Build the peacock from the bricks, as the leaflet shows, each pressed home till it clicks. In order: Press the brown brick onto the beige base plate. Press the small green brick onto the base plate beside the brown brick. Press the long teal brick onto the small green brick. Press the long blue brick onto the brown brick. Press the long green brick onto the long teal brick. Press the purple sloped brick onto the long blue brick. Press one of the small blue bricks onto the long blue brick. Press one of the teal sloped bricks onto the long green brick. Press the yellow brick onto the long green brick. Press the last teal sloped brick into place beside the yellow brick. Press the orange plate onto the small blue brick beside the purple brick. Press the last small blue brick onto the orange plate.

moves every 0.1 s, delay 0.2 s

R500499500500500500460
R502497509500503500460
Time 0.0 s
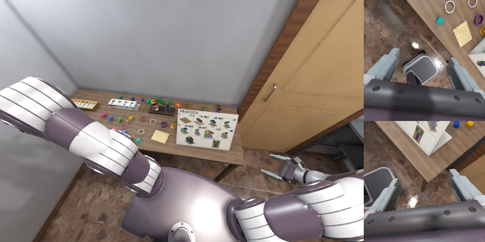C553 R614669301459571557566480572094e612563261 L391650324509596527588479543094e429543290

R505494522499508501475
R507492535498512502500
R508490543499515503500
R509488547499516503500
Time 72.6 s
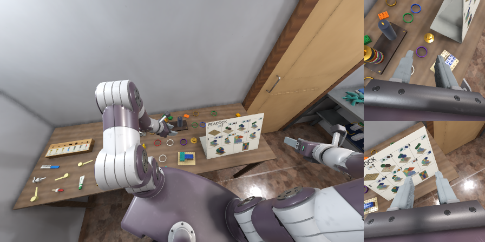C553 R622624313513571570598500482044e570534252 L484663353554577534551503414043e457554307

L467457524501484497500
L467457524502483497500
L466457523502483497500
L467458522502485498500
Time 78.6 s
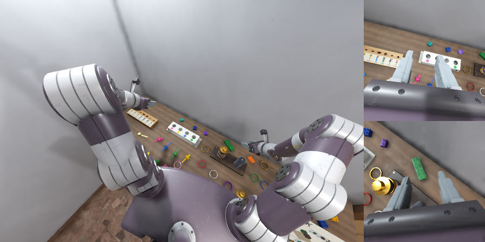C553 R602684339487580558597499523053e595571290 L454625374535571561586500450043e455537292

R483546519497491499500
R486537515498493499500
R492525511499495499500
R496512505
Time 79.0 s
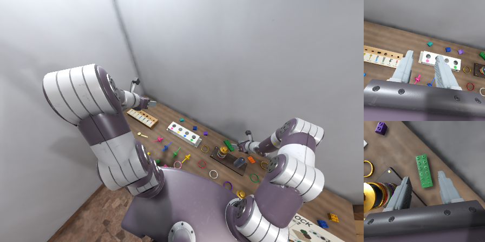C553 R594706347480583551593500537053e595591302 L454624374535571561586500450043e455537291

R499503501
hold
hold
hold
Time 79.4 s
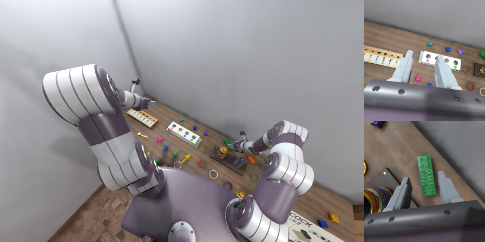C553 R592713350478584550591500541053e594597305 L454625374535571561586500450043e455537291

hold
hold
R500498500
hold
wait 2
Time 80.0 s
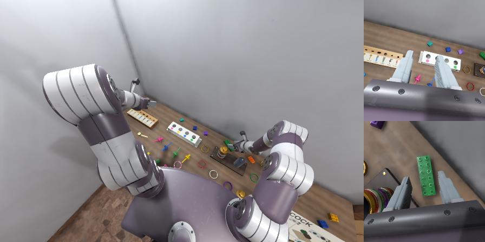C553 R592713350478584550591500541053e594597305 L454625374535571561586500450043e455537291

R496510508
R493521516500500501500
R495522512
R498517504
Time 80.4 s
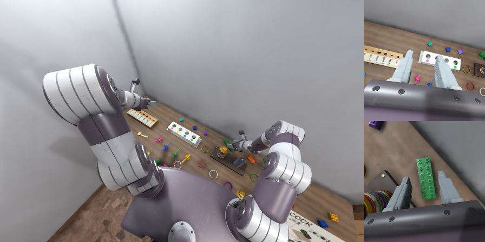C553 R591715353478584550591500541053e593599306 L454624374535571561586500450043e455537292

R500512500
R500507499
hold
hold
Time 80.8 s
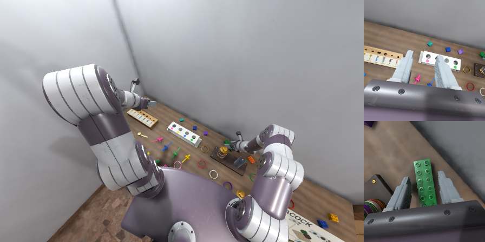C553 R590723355477584549591501541053e592608308 L454625374535571561586500450043e455537291

hold
R500499499500500500460
R500499499500500500460
R500499499500500500465
hold
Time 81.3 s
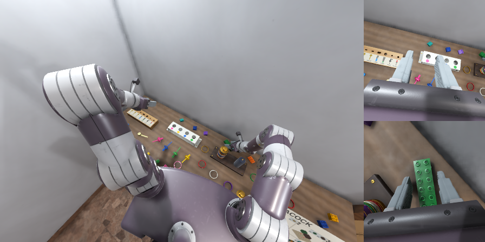C553 R590723355477584550591501541035e592608308 L454625374535571561586500450043e455537291

hold
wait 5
R499483499
R499465498
R499452498
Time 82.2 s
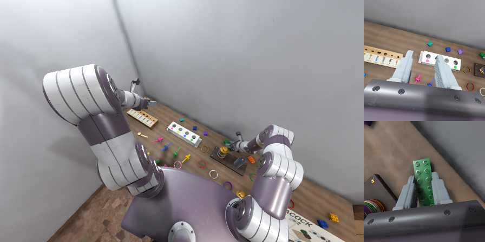C553 R590722355477584549591501541031e592608308 L454625374535571561586500450043e455537291

R499446499
R497444500
R494444501
R485447504
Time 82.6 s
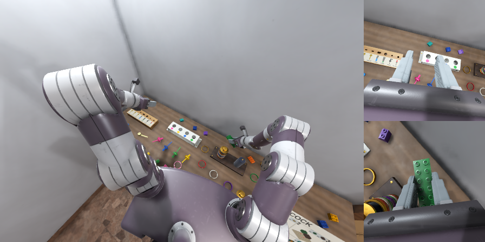C553 R590701355478584550591500540031e590591306 L454625374535571561586500450043e455537291

R476454506
R473471507
R476486507
R486496504
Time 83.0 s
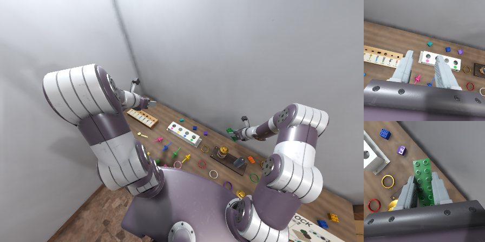C553 R583681358478584550591500540031e583572302 L454625374535571561586500450043e455537291

R495499501
hold
hold
hold
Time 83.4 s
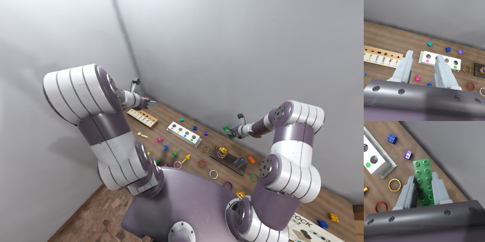C553 R578679360477584549591501541031e578569302 L455625374535571561586500450043e455537291

B498502495
B495506487
B492510477
B490514468
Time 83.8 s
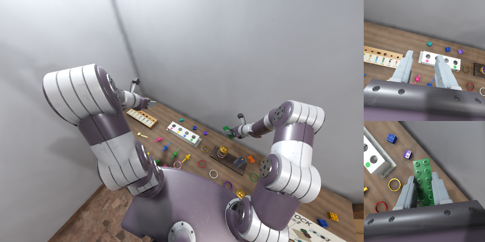C553 R578679360477584549591501541031e578569302 L454625374535571561586500450043e455537291

B487518459
B484521451
B482524444
B480527437
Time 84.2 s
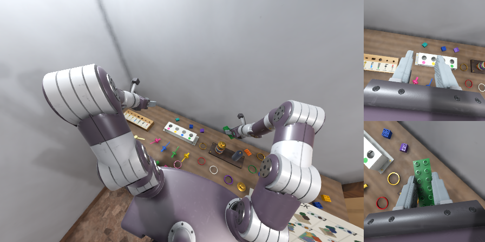C553 R578679360477584550591501541031e578569302 L454624374535571561586500450043e455537291

B478531431
B477532427
B476534423
B475535420
